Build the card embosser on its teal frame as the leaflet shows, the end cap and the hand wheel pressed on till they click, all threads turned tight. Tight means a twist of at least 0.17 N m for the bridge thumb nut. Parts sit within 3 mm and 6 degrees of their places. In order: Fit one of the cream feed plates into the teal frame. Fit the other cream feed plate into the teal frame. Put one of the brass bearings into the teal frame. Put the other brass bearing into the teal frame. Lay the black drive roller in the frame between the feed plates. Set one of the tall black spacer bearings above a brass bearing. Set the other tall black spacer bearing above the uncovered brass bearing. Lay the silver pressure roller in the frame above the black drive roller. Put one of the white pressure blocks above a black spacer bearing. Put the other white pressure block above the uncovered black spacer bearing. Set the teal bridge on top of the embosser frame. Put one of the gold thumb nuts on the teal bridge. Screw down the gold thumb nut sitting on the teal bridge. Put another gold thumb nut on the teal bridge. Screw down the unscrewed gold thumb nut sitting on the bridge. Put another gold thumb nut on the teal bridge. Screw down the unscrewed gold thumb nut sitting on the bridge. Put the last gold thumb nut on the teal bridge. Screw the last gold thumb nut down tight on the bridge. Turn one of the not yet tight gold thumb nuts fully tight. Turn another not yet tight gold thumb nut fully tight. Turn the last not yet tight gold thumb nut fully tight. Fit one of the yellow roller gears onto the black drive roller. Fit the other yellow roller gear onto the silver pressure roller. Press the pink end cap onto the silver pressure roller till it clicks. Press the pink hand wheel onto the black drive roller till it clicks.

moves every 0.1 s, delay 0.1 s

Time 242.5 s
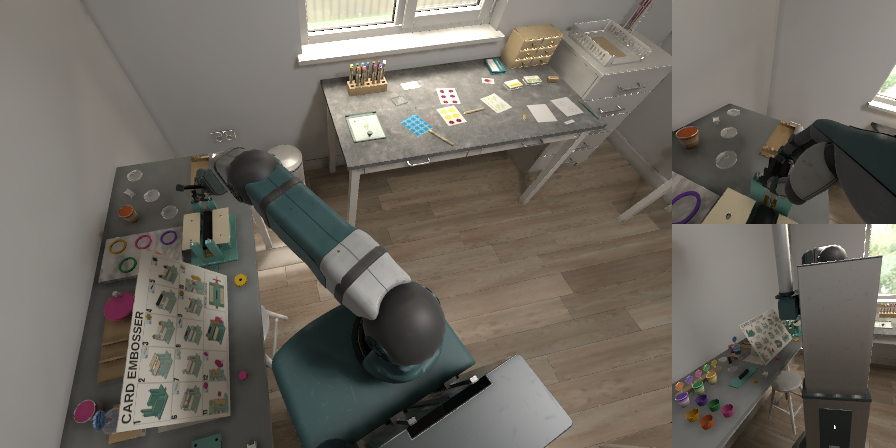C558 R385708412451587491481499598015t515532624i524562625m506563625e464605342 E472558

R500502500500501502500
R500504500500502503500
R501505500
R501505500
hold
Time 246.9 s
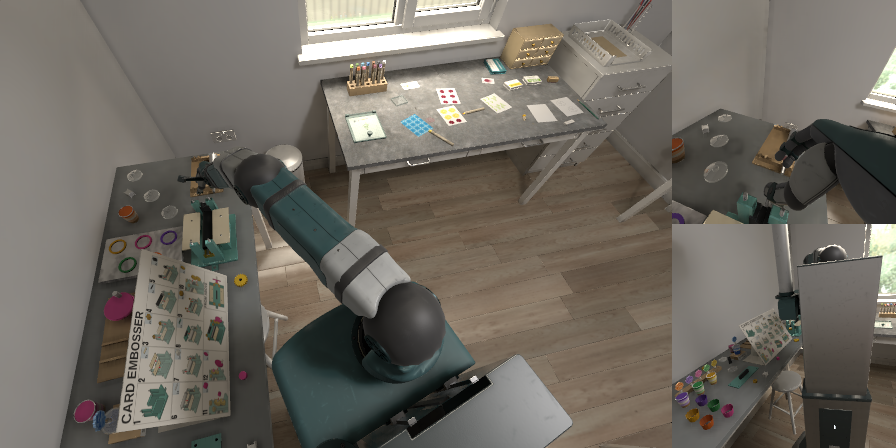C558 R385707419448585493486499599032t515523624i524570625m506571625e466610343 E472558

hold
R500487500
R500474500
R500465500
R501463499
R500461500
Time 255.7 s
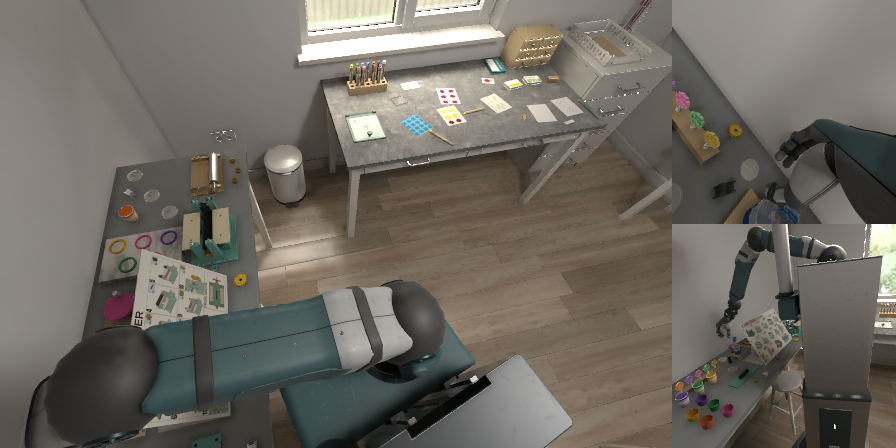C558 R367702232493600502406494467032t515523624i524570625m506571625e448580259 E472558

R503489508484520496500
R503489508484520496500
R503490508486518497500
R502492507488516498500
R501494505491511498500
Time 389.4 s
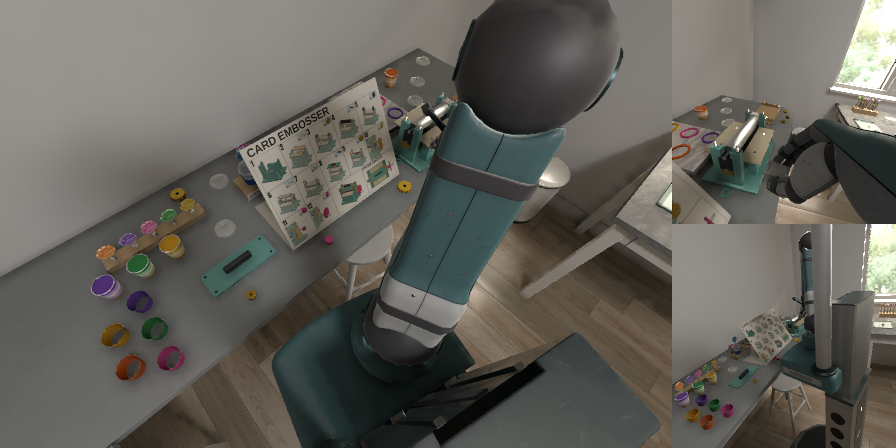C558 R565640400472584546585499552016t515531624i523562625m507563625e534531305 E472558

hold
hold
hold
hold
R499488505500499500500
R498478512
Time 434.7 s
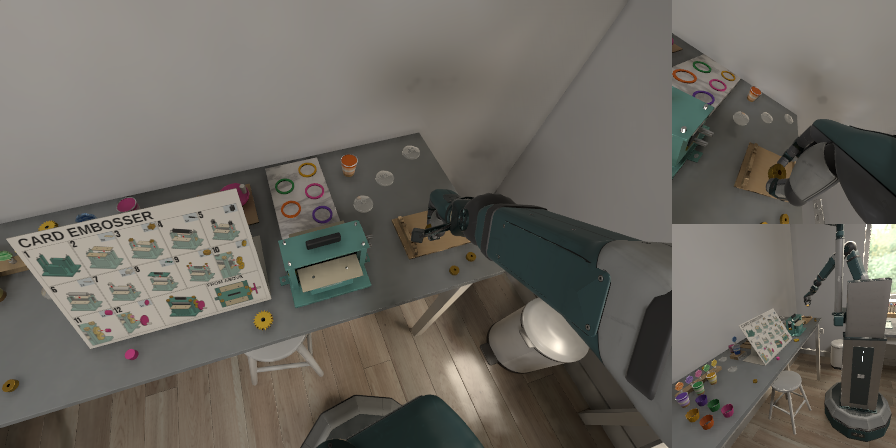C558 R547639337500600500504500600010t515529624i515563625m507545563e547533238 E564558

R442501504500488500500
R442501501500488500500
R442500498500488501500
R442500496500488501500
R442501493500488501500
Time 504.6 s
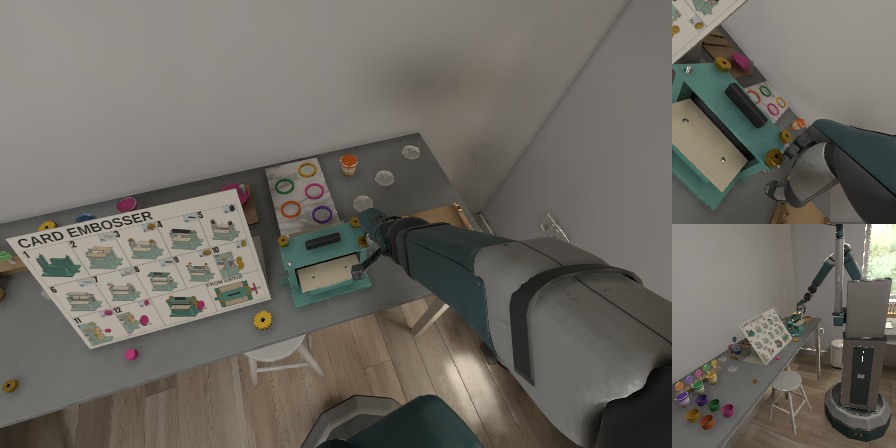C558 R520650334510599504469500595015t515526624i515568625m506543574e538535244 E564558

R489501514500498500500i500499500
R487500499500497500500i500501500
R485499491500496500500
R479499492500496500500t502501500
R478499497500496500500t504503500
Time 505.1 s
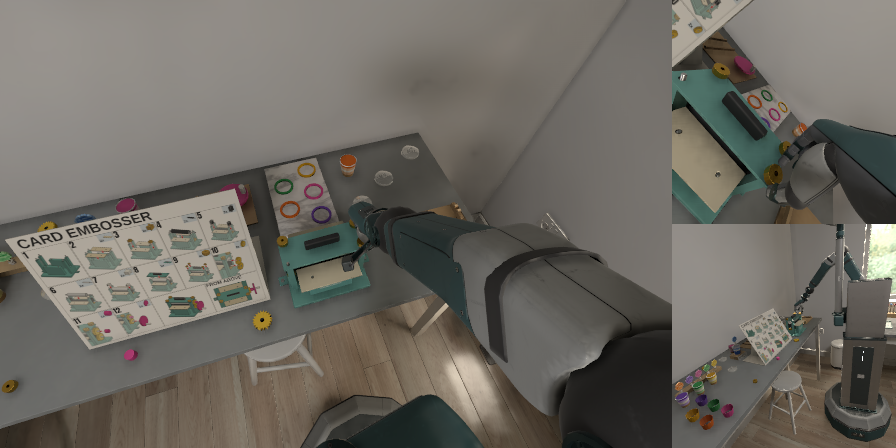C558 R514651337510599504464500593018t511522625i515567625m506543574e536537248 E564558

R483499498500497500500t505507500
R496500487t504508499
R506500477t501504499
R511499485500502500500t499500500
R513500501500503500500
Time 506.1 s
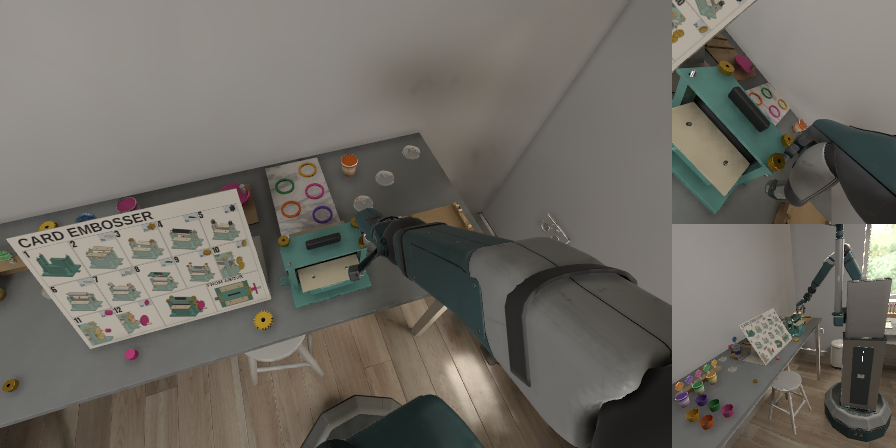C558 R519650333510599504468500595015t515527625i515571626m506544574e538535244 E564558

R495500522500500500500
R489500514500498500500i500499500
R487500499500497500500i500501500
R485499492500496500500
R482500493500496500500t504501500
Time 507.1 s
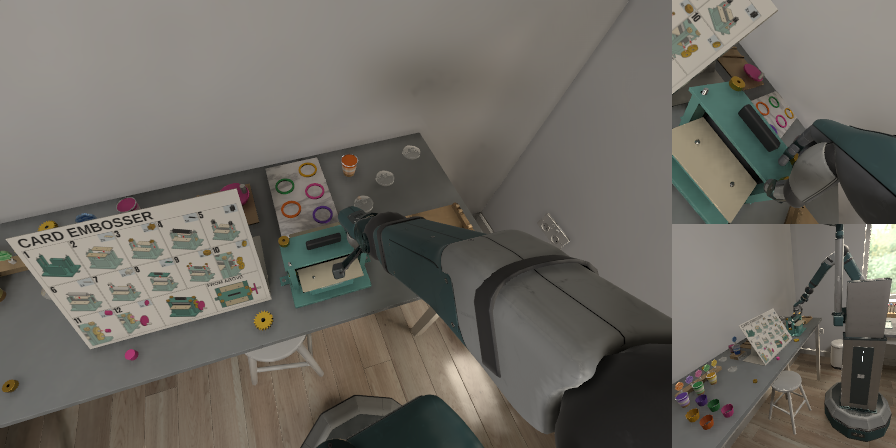C558 R510651333510599504461500592013t518527624i515568625m506543574e535536245 E564558

R513500500500503500500t498499501
R515501508499504500500
R518501507500504500500i499499500
R521501502500504500500
R518500502500504500500i499494500
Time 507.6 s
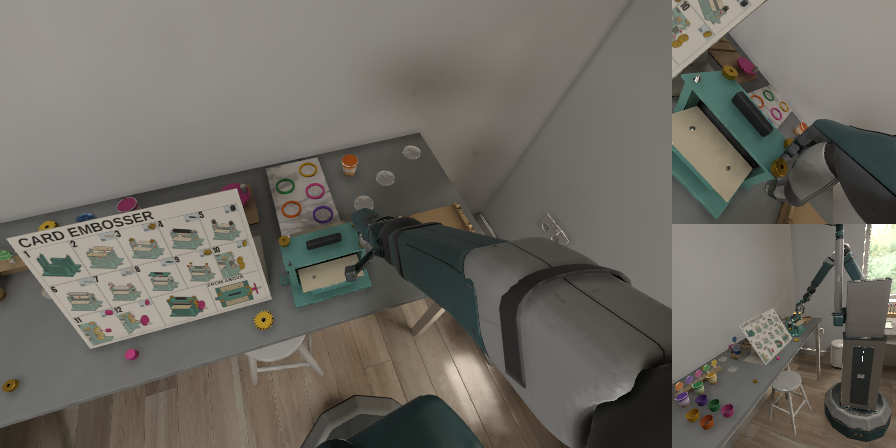C558 R517650333510599504466500594016t516527625i515572626m506544574e538535244 E564558

R506500513i500493499
R495500522500500500500i500497500
R489500513500498500500t499500500i501500500
R487500499500497500500i500501500
R485499492500496500500
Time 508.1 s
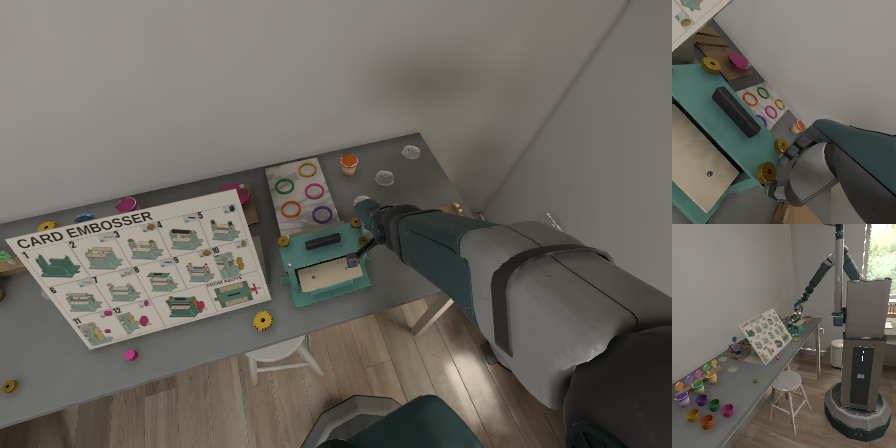C558 R517651338510599503467500595014t513526625i515567626m506543574e537537247 E564558

R482499493500496500500t504501500
R481500498500496500500
R483500498500497500500t507507499
R495499487t505508499
R506500477t502505499
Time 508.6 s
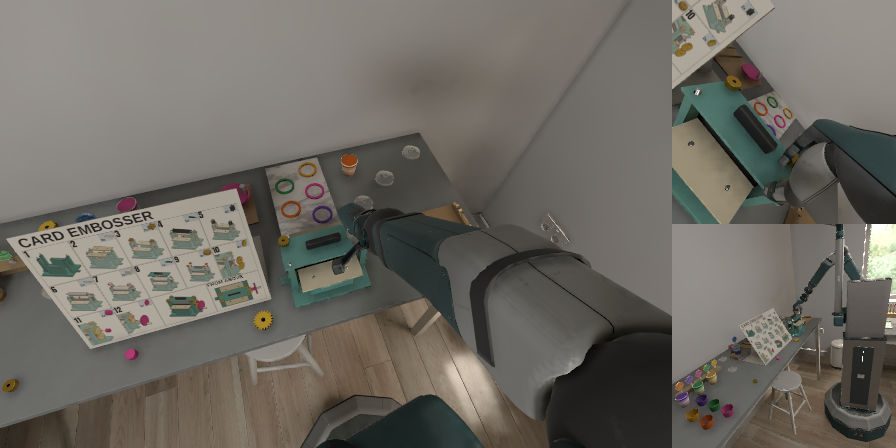C558 R509651336510599504461500592014t516525625i515567625m506543574e535537247 E564558

R512499485500502500500t499500500
R513500500500503500500t498499500
R515501508500504500500
R519501507500504500500t499499500
R522501502500504500500
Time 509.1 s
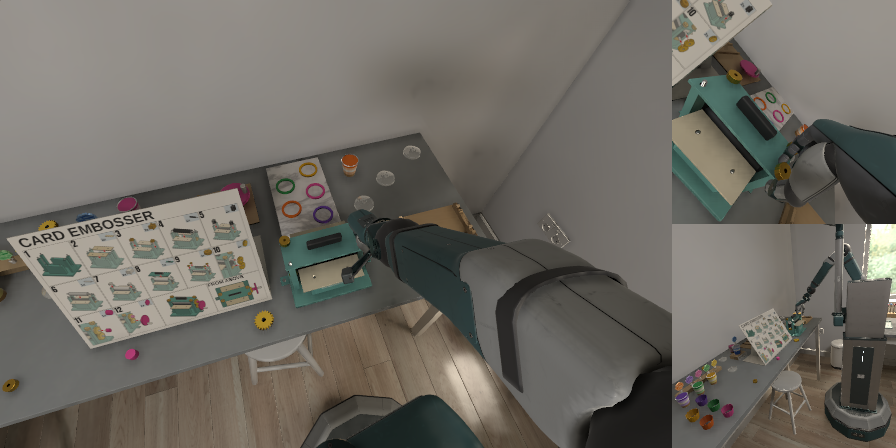C558 R516650332510599504465500594015t516527624i515571626m506544574e538535243 E564558

R518500502500504500500i500494499
R505500513i500493499
R494500522500500500500i500497499
R489500514500498500500i500499500
R488500499500497500500i500501500
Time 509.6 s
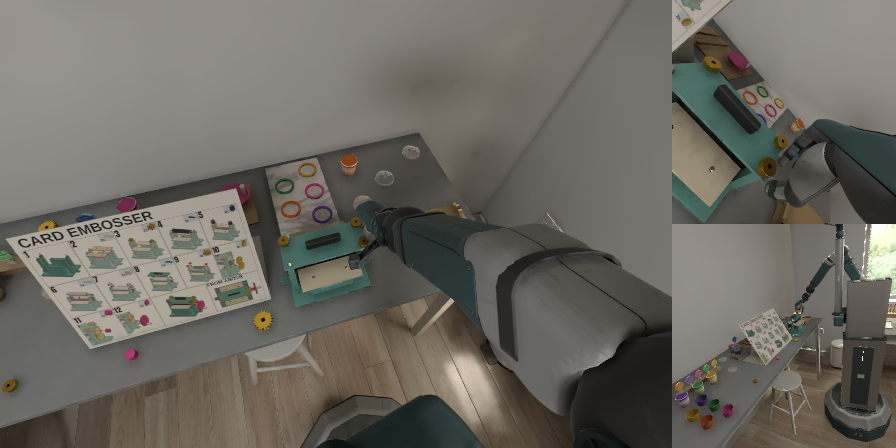C558 R518651338510599503468500595013t515526624i515566625m506543574e538537247 E564558

R485499492500496500500
R482499493500496500500
R481500498500496500500t505504500
R484500498500497500500t506507499
R495499487t504508499
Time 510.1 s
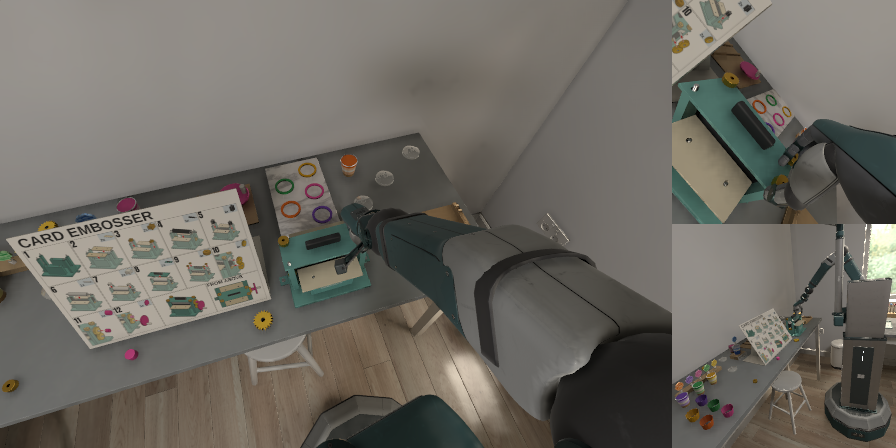C558 R510651336510599504462500593018t515522625i515567625m506543574e536537247 E564558

R506500477t501504499
R511499485500502500500t499500500
R513500500500503500500
R515501508500504500500
R517501507500504500500t499499500
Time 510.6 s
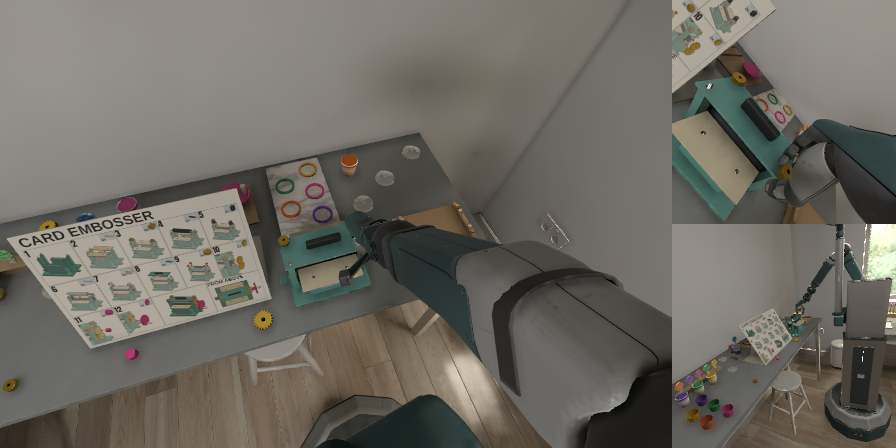C558 R514650332510599504464500593013t516527624i516568625m506544574e537535243 E564558

R514500503
Ri499494499
Ri500493499
Ri501492499
R504500499i501492499
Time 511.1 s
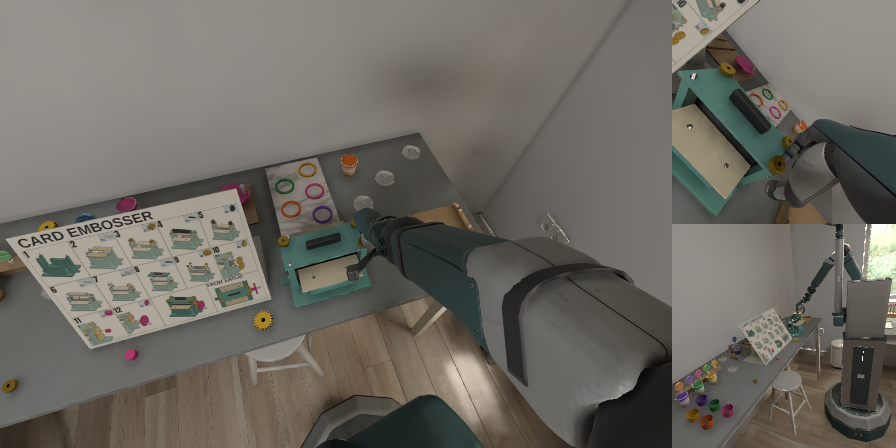C558 R517650333510599504467500594016t515527624i515571626m506543574e538535244 E564558

R509500498500502500500i501491499
R512500500500503500500i501491499
R504500512i501491499
R494500522500499500500i500496499
R488501514500498500500i500503500
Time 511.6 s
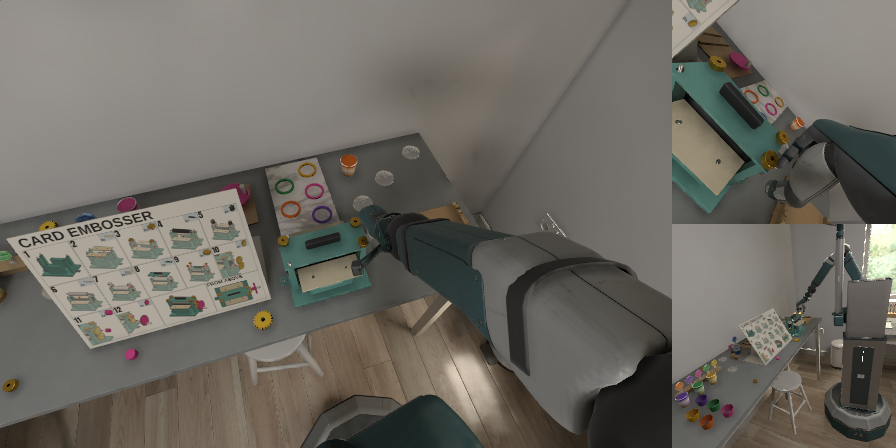C558 R519650337510599504469500595011t515527624i516562625m506543574e538536246 E564558

R487500499500497500500i500505500
R485499491500496500500
R482499493500496500500
R481500498500496500500t505503500
R483500498500497500500t506506500i499501501
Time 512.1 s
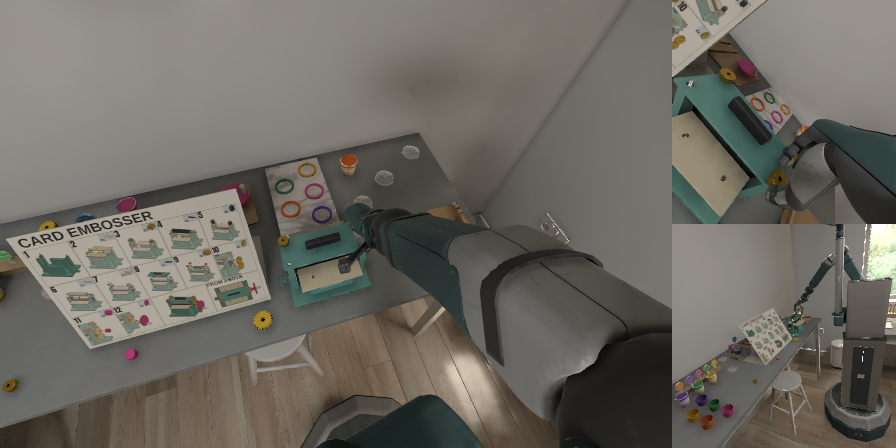C558 R512651336510599504463500593019t512521625i516566625m506544574e536537247 E564558

R495499487t504508500
R506499477t501504500
R512500485500502500500t499500500
R513500500500503500500
R515501508500504500500
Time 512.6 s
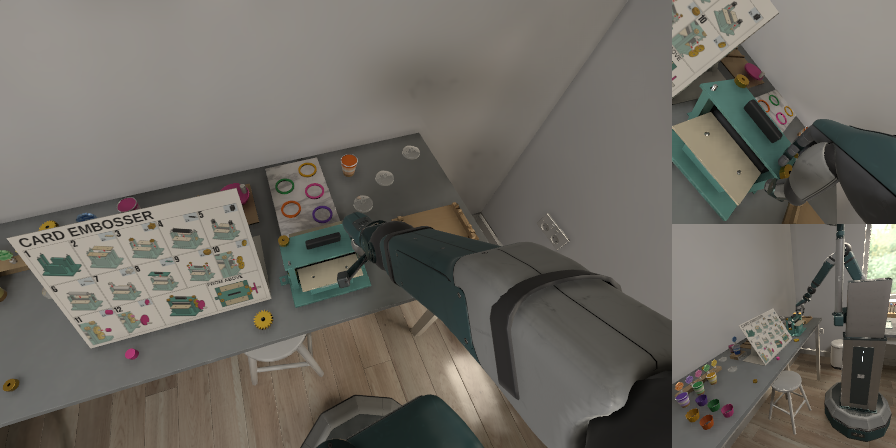C558 R512650331510599504463500593013t516527625i515568626m506543574e536535244 E564558

R519501507500504500500t499499500
R521501502500504500500i499497499
R518500502500504500500i500493498
R506500513
R495500522500500500500
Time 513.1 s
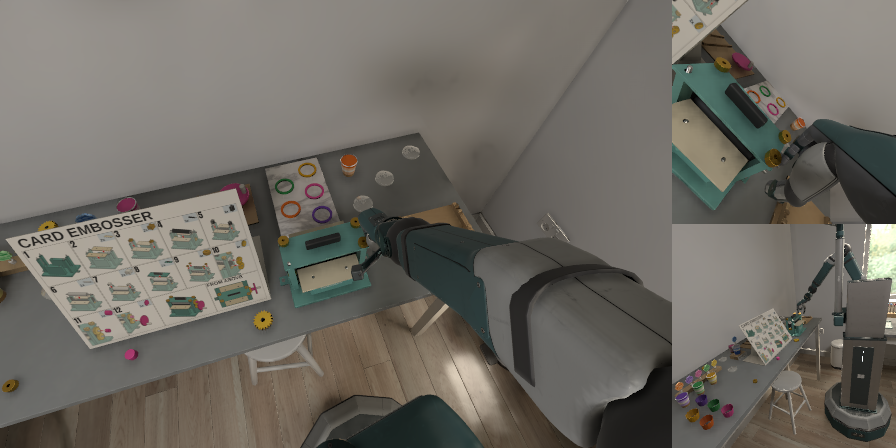C558 R520650335510599504469499595014t515526625i515567625m506543574e538536246 E564558

R489500514499498500500i500500501
R488500499500497500500i500501501
R485499492501496500500
R482500493500496500500
R481500498500496500500t505503500
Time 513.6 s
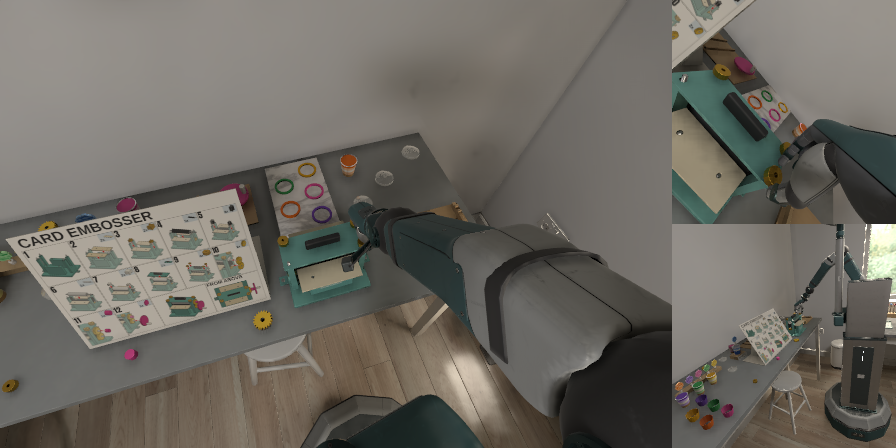C558 R514651337510599504465500594018t511522625i515567626m506543574e536537247 E564558

R484500497500497500500t506507499
R495500486t505509499
R505500478t502505499
R511500486500502500500t499500500
R513500500500503500500
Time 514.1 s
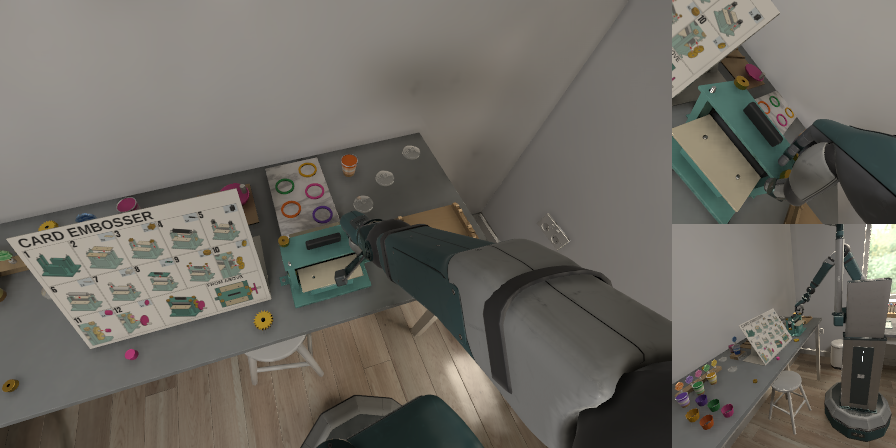C558 R512650331510599504462500593012t517528624i515568626m506543574e536535244 E564558

R515501507500504500500t498498500
R519500506500504500500
R521500502499504500500i499496499
R518500502499504500500
R506500513500502500500i500492498
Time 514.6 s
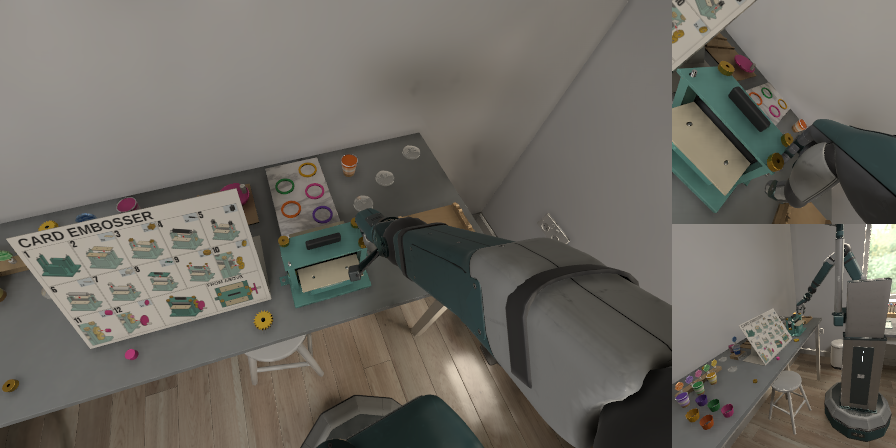C558 R519651333510599503468500595016t515526624i515571626m506543574e538535244 E564558

R495500522500499500500i500496499
R490501514500498500500i500499500
R488500500500497500500i500501500
R485499492500496500500
R481499492500496500500i500501500
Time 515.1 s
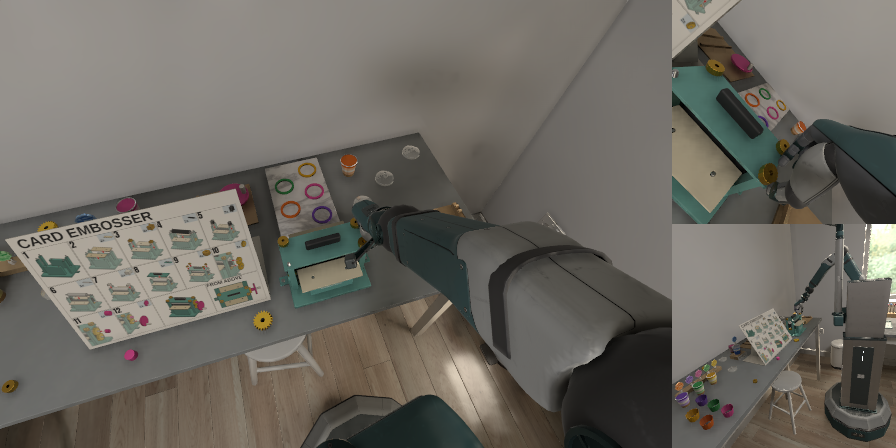C558 R516651338510599503466500594015t512525624i515567625m506543574e537537248 E564558

R480500497500496500500t505503500
R484499498501497500500t506506500
R495499487t504508499
R506500477
R511499485500502500500t499500500
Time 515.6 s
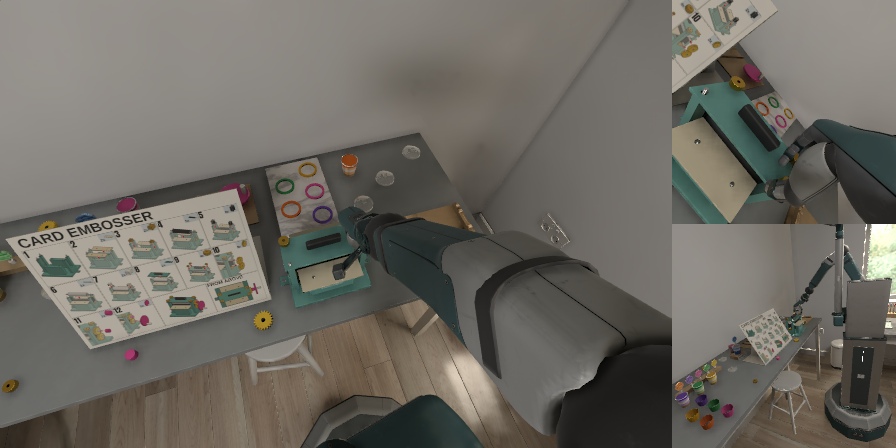C558 R511651331510599505461500592012t517528624i515567625m506543574e536535244 E564558

R513500500499503500500
R515501508499504500500
R519501507500504500500t499499500
R522501502500504500500i499497500
R518501502500504500500i500493500
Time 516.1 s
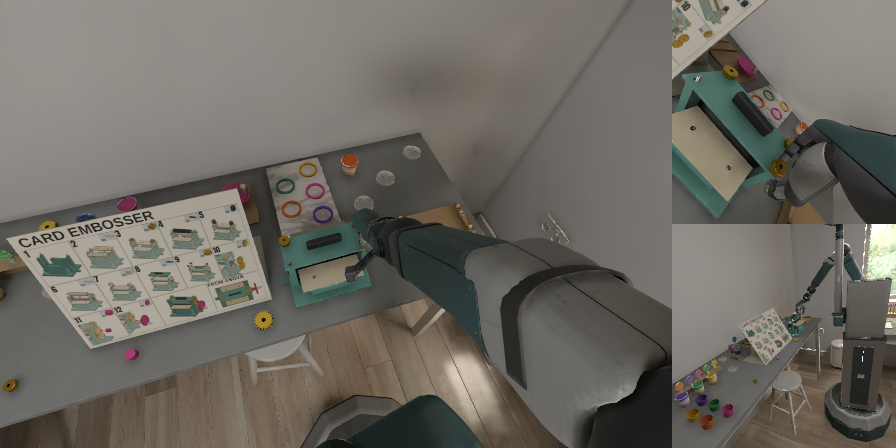C558 R517650333510599504466500594017t516526624i515573626m506544574e538535244 E564558

R506500513i500492499
R494500522500500500500i500496499
R489500514500498500500i500500499
R488500499500497500500i500502500
R485499492500496500500
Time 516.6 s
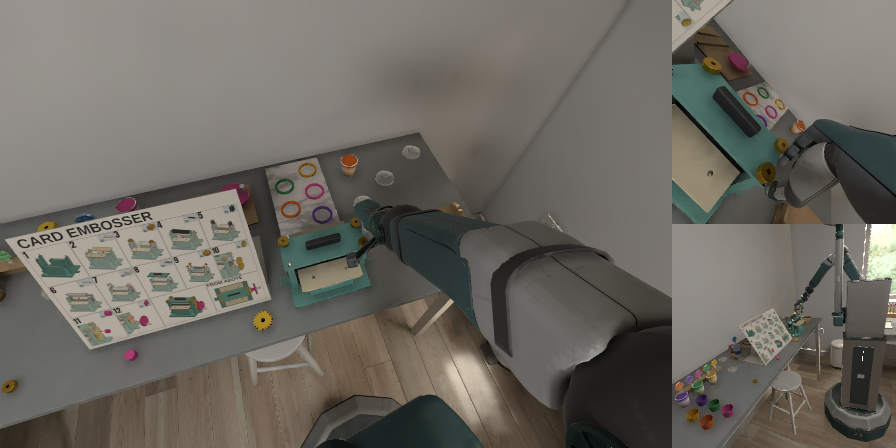C558 R516651338510599503467500594015t513525624i515566625m506544574e537537247 E564558

R482499493500496500500
R481500498500496500500t506503500
R484499497500497500500t506507499
R495499486t504508499
R506500477t501504499
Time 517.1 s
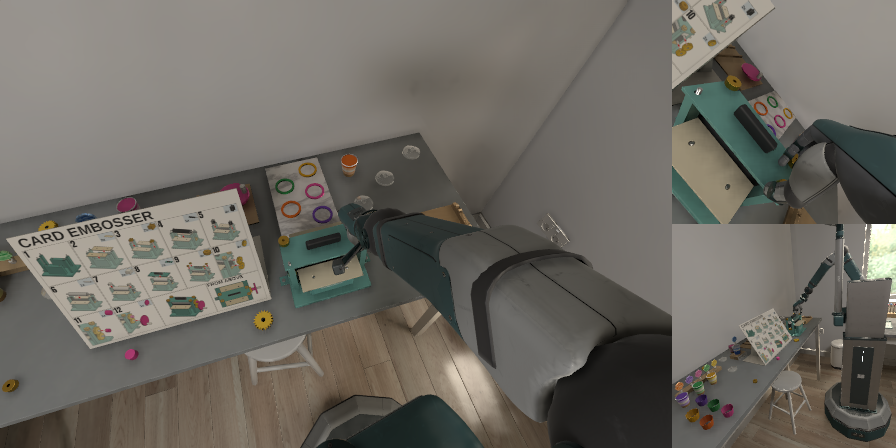C558 R510651334510599504461501592013t517527624i515567625m506544574e536536245 E564558

R511499486501502500500t499500500
R513500501500503500500
R515501508499504500500
R519501507500504500500t499499500
R523501503500505500500
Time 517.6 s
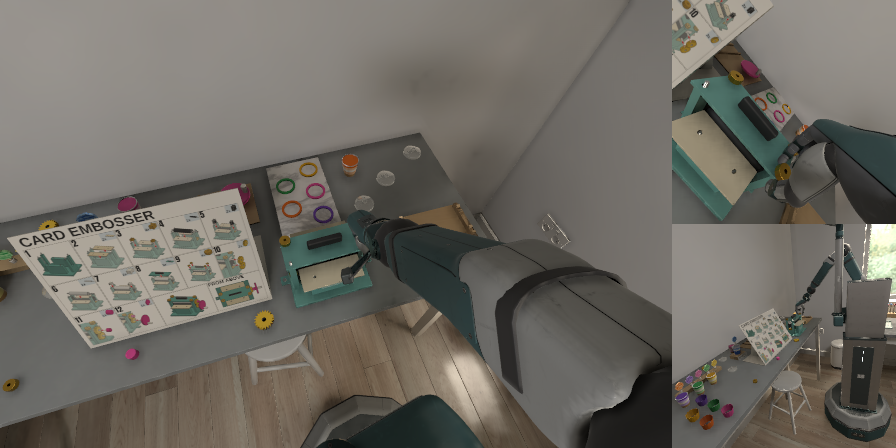C558 R515650332510599504465500594014t516527624i517570626m506544574e538535243 E564558

R521501503500504500500
R508500513i500492499
R494500522500500500500i500496500
R489500514499498500500i500499500
R488500499500497500500
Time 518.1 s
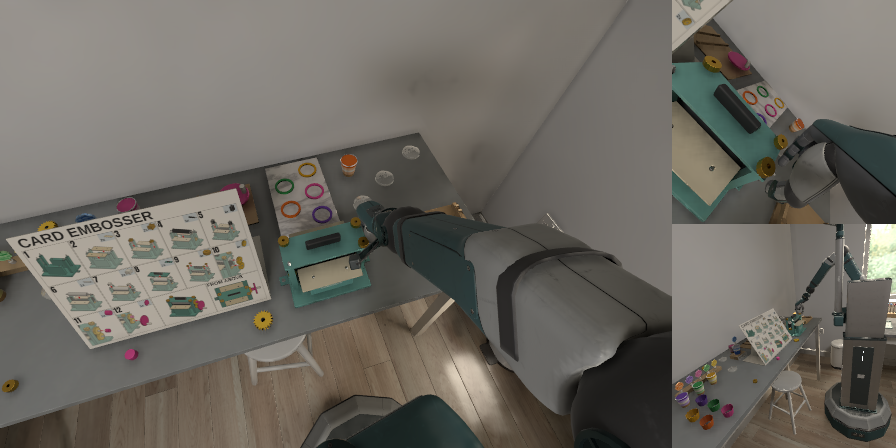C558 R518651338510599503468500595013t515526624i515566625m506543574e538537247 E564558

R485499491501496500500
R482499493500496500500
R480500498500496500500t505503500
R483500498500497500500t506506500
R495499487t504508500
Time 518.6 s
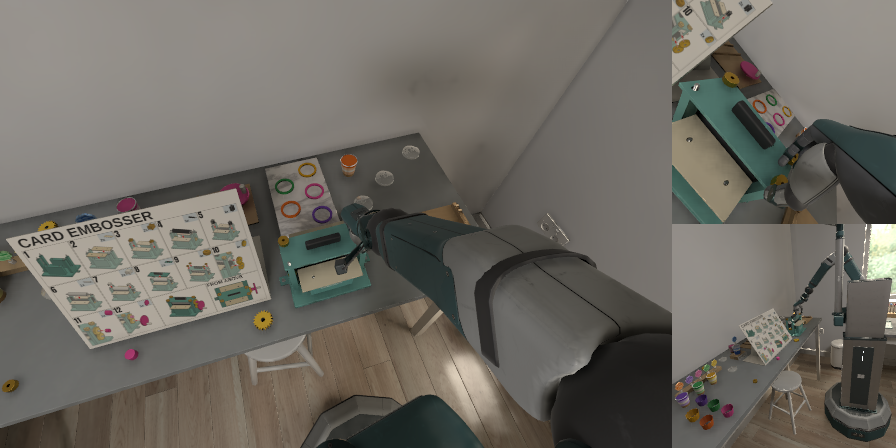C558 R510651336510599504462500592017t515522625i515567625m506543574e536537247 E564558

R506499477t501504500
R512499486500502500500t499500500
R513500500500503500500
R515502508500504500500
R518501507500504500500t499499500i499500500
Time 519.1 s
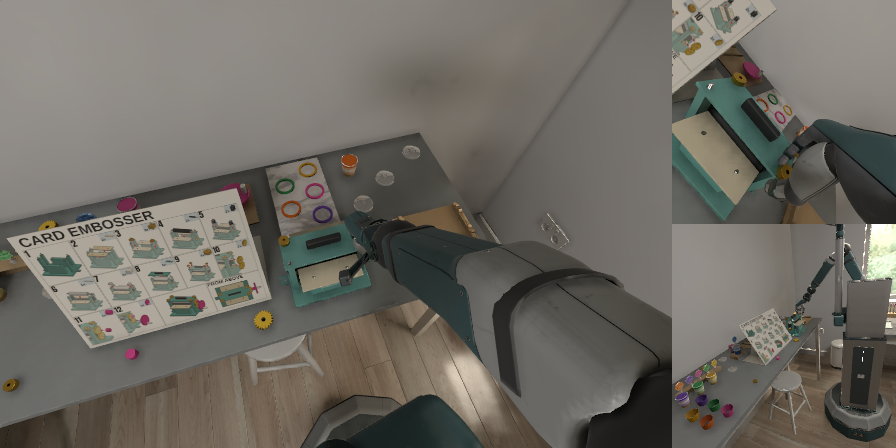C558 R514650331510599504464500593013t516527625i516568625m506543574e537535243 E564558

R515500503
Ri499494499
Ri500492499
Ri500491499
R504500499500501500500
